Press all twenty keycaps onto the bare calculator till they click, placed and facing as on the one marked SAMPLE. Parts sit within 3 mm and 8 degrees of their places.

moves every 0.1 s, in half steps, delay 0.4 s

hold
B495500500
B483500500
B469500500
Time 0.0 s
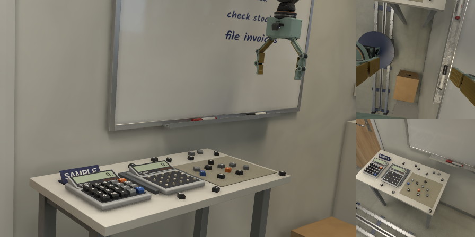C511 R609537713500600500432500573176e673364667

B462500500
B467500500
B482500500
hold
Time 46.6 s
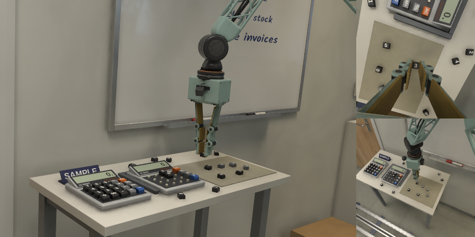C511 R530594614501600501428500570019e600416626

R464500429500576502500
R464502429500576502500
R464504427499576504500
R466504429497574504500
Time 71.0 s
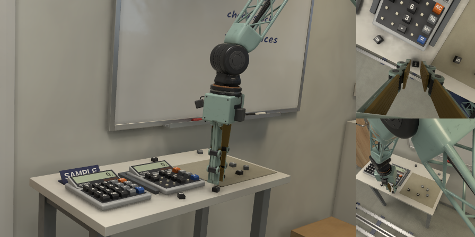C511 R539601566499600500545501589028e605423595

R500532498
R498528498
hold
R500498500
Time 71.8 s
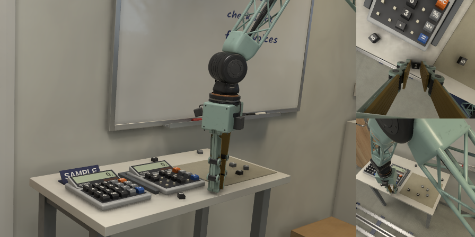C511 R539606565500600500545500589028e603426594

hold
hold
hold
R500496500
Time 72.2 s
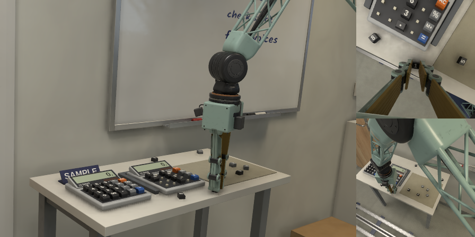C511 R539606565500600500545500589019e603426594

R500472500
R496448499
R474444498500506500500
R444460494500514498500
R416478492500522498500
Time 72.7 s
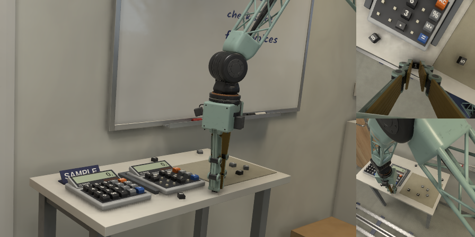C511 R539604565500600500545500589019e603425594

R400488489500524500500
R393496487500526502500
R393502487499526504500
R400506489499524504500
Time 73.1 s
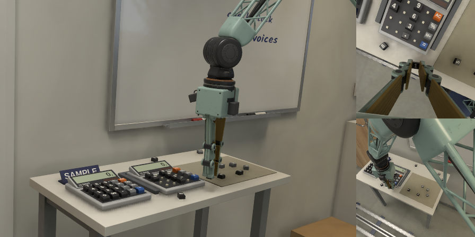C511 R529595564501600500553499585019e603424596

R412508491499522506500
R434516495499516506500
R458518497499512506500
R478520496
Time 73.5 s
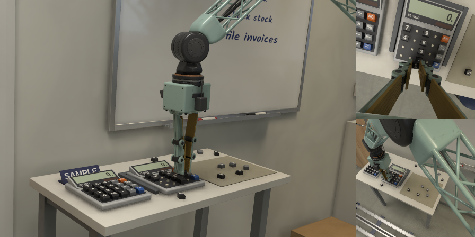C511 R508594562502600500567498574019e593438596

R492518497
R498512500
R500506500500500500500
hold
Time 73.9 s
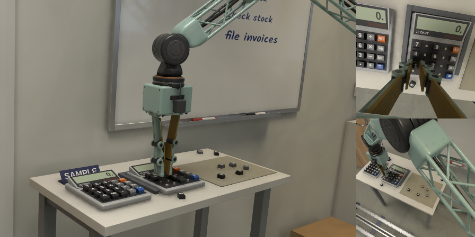C511 R498597561501600500574499568019e589446596

hold
R502502500
R502506500
R500512500
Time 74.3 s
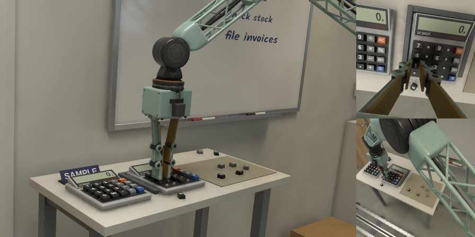C511 R498599561500600500574500568019e588447596

R500516500
R500512500
hold
hold
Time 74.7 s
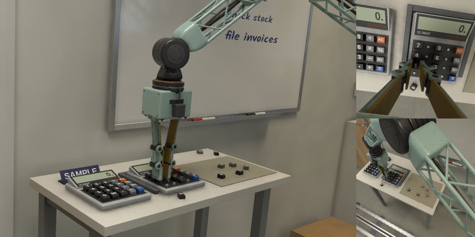C511 R498600561500600500574500568019e588448596

R500504500
R500504500500498500510
R500504500500498500509
R500504500500500500500
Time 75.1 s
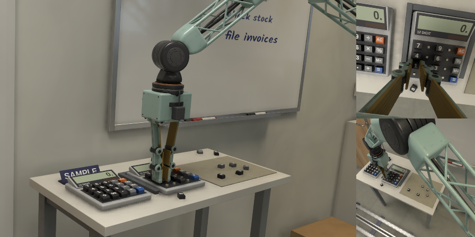C511 R498601561500600500574500568019e588448596

hold
R500494500
R500474500
R504454503
R523454518
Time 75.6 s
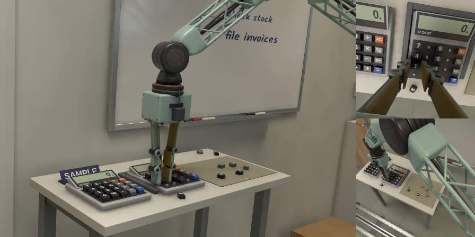C511 R498602561500600500573500568028e588449595

R548472537
R572486555
R586492564
R593498571
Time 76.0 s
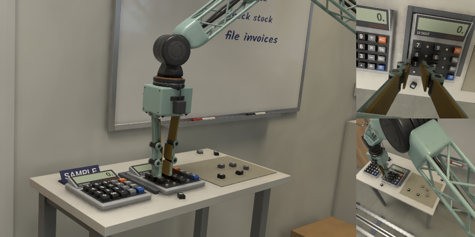C511 R500595562500600500573500568028e590443597

R591502573
R591506571
R593508571
R593510571503502494500
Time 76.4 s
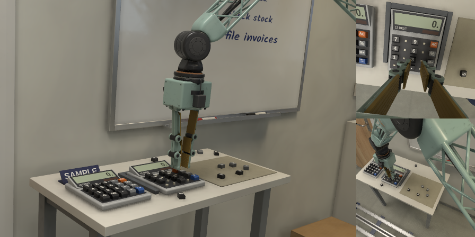C511 R516593575498600499573502568028e598427604

R589512570
R591514571
R591516571
R584520565
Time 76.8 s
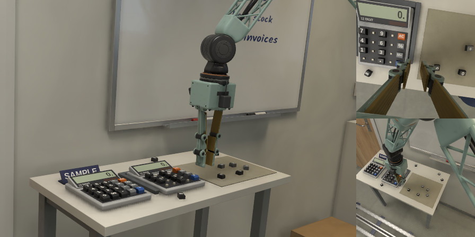C511 R535594589498600499574502568028e605415611

R574522555
R554522542
R536520529
R516512513
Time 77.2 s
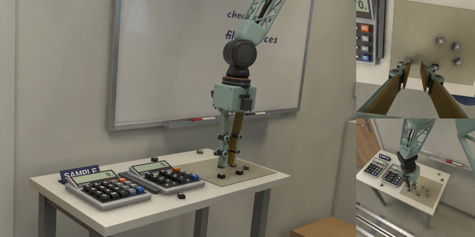C511 R554598603499600499574502567028e609409618

R505506505
R500500500
hold
hold
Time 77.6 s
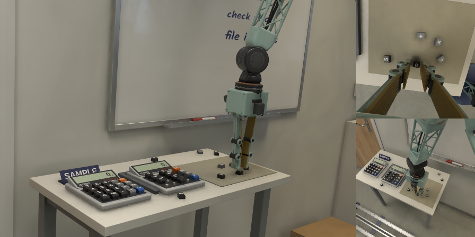C511 R562602610499600500574501567028e608408621

R500500500
R500508500
R500520498
R498524498
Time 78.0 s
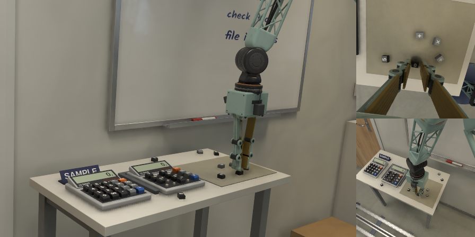C511 R562602610500600500574500567028e608409621

hold
R500502500
hold
hold
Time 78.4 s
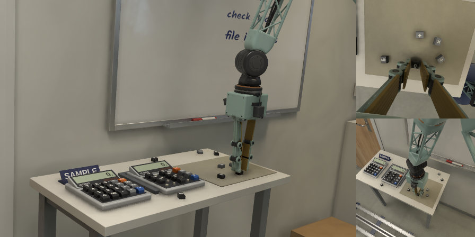C511 R562605610501600500574499567028e606411620

R500500500500500502472
hold
hold
hold
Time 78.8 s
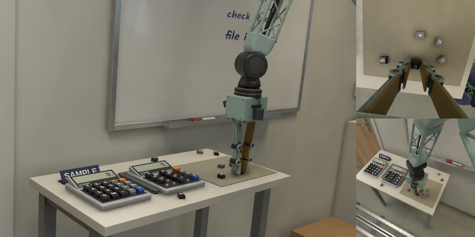C511 R562605610501600500574499567028e606411620

hold
hold
R500486500
R500462500
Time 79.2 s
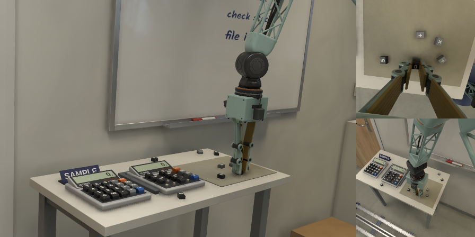C511 R562605610500600500574500567019e606411620

R489450492500486498500
R472460475500458498500
R453476457500432498500
R444484448500416498500
R440490447500412500500
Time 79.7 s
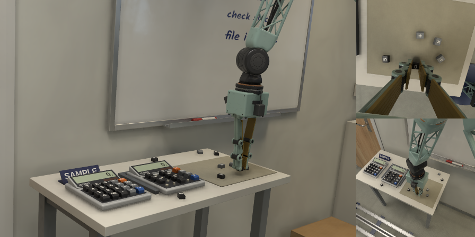C511 R562599609499600500572501570019e610407621

R440492447498410502500
R442494447497410504500
R442496447497412504500
R440496447498412502500
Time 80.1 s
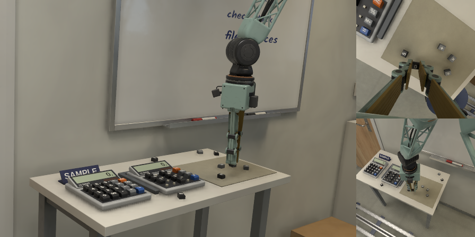C511 R551595600502600501524499597019e609409615

R441498445498410502500
R440498447498410502500
R440498447497412504500
R442500447498412502500
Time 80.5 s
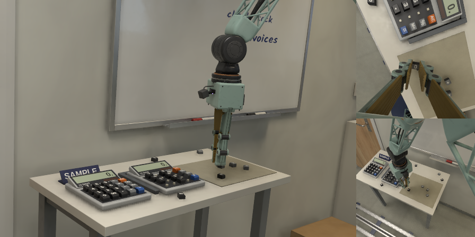C511 R539593589501600501460500592019e606415610

R442502445498410502500
R440504447497410504500
R440504447497410504500
R440506447497412504500
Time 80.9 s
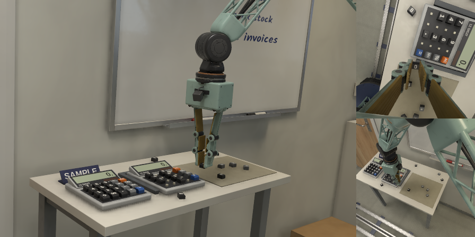C511 R526593577502600501413501549019e601422604

R441508445498412502500
R440510447498410502500
R449512455497422504500
R463516467497444504500
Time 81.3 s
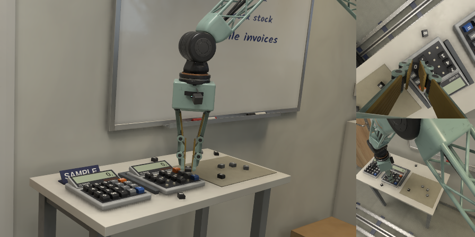C511 R514593566501600501401501486019e596432598

R479518480497468504500
R491520492
R498514500
hold
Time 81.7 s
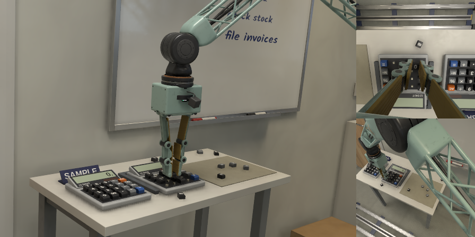C511 R503596557501600501423502437019e592443593

R500500500
hold
R500502500500500500500
hold
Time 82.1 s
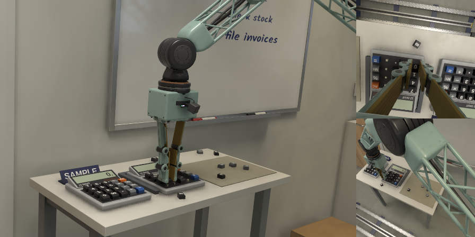C511 R502599556500600500426500432019e591445592

R500502500
R500508500
R500516500
R500516500
R500508500
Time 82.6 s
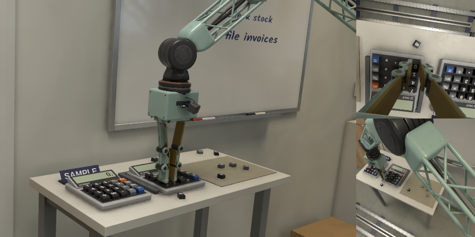C511 R502599556500600500426500432019e591445592

hold
hold
hold
hold
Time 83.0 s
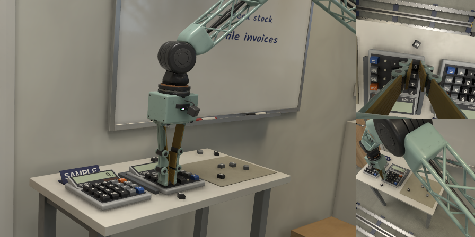C511 R502601556500600500426500432019e590447592

R500502500500500500510
R500502500500500500509
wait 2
R500498500
R500486500
R500476500
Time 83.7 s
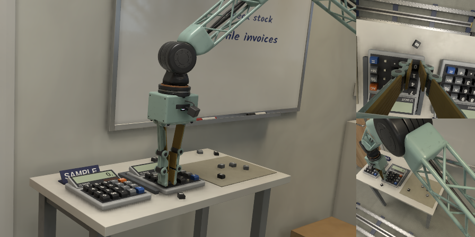C511 R502601556500600500426500432028e590447592

R500480500
R500492500
hold
hold
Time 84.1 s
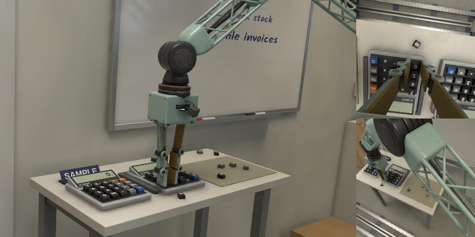C511 R502600556500600500426500432028e591445592

R500500500500500500472
hold
hold
hold
hold
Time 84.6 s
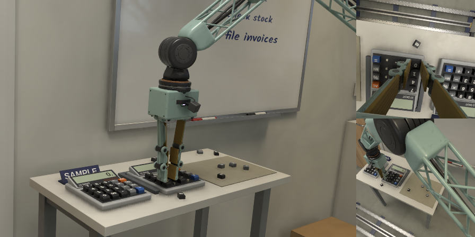C511 R502598556500600500426500432028e591445593

hold
hold
R498504500
R498508502
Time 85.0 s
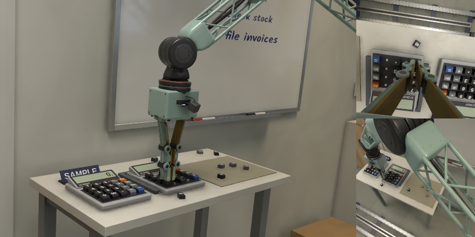C511 R502598556500600500426500432000e591445593

R500514502
R500512500
R500508500
R500506500
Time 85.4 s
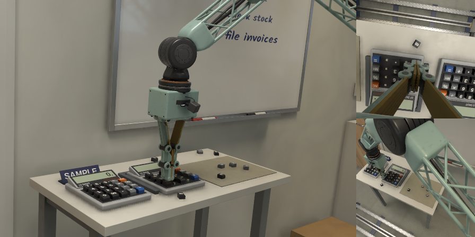C511 R502599556500600500426500432000e591445593

hold
hold
R500518500
R500526500
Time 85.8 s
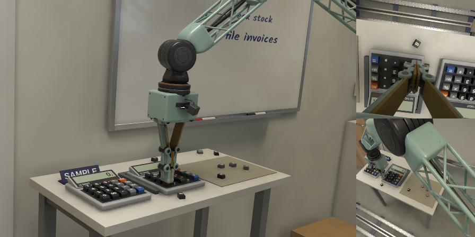C511 R502600556500600500426500432000e590446593

R500528500
hold
hold
R500506500
R498488502
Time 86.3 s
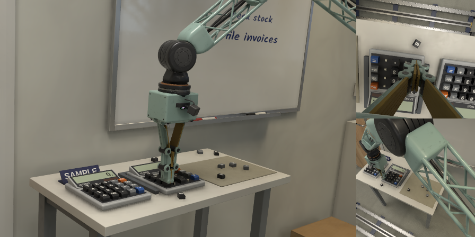C511 R502600556500600500426500432000e590446593

R482488519
R468496533
R473512530
R488516512
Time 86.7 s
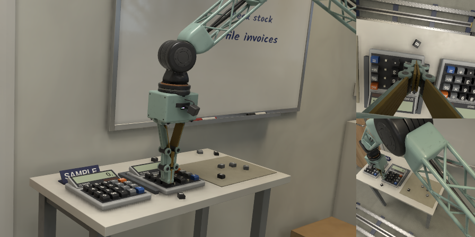C511 R502600556500600500426500432000e590446593

R500518500
R500526498
R502528498
hold
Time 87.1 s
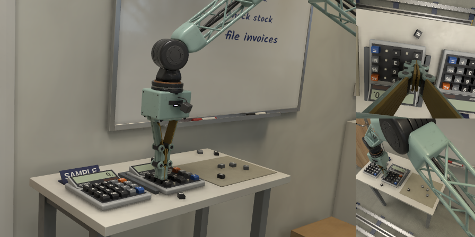C511 R497600561500600500426500432000e588448596

hold
R502506498
R498488502
R483488517
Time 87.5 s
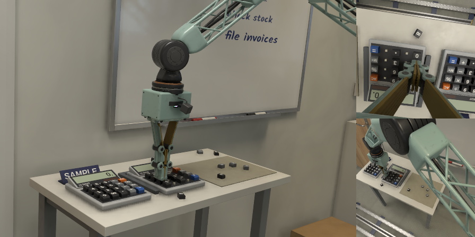C511 R497600561500600500426500432000e588448596

R470494533
R474512530
R490516512
R498518500
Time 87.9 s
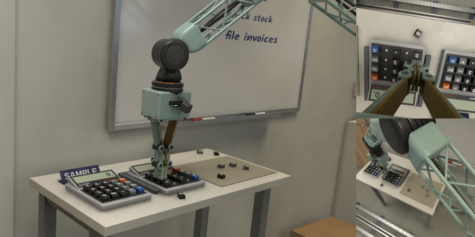C511 R496598562500600500426500432000e588448596

R500524498
R500526498
hold
hold
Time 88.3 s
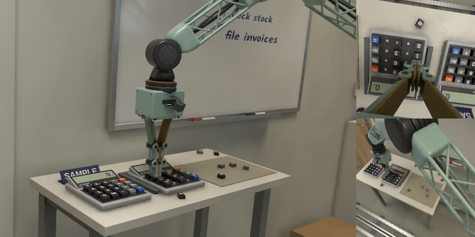C511 R493600566500600500426500432000e585451599

R500506498
R496488501
R483488517
R468494533
R475510528
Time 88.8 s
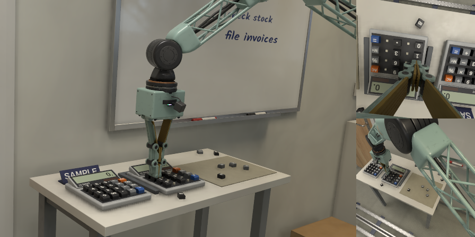C511 R493600566500600500426500432000e586450599

R490516510
R500520500
R500526500
R500528500
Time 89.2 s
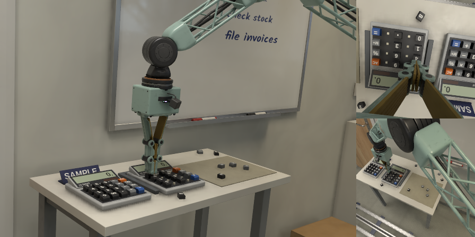C511 R488600571500600500426500432000e584452602

hold
hold
R500506500
R506488503
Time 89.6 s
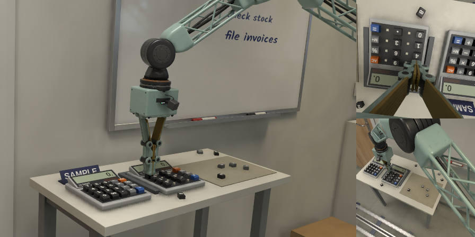C511 R488600571500600500426500432000e583453602

R526486523
R547490543
R551500547
R540504537
